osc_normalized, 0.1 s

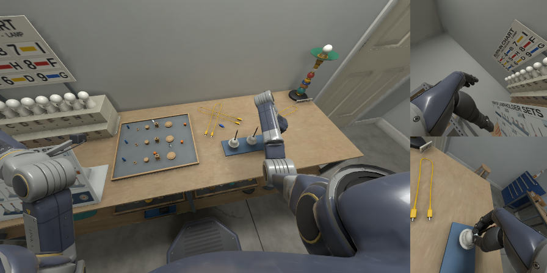R 506 -468 99, -1 0 -100, -35 -94 0, 2, tips 15 38 124, 23 53 125, 6 56 126, -10 42 56, -22 42 51. L 398 457 393, 34 71 -62, -45 -46 -77, 96, tips 15 12 123, 21 -106 124, 4 -106 125, -13 -107 122, -28 -104 102. Base. Head -11 54. Camera 105 -15 711, 58 -12 -81, -20 -98 0

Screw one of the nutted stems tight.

[0.000, 0.000, 0.000, -0.001, 0.001, 0.019, 1.00, -0.002, -0.014, 0.004, 0.006, 0.002, 0.001, -0.003, 0.019, 0.009, 0.000, 0.000, 0.000, 0.000, 0.000, 0.000, 0.000, 0.000, 0.000, 0.000, 0.000, 0.000, -1.00, 0.000, 0.000, 0.000, 0.000, 0.000, 0.000, 0.000, 0.000, 0.000, 0.000, 0.000, 0.000, 0.000, 0.000, 0.000, 0.000, 0.000, 0.000, 0.000, 0.000]
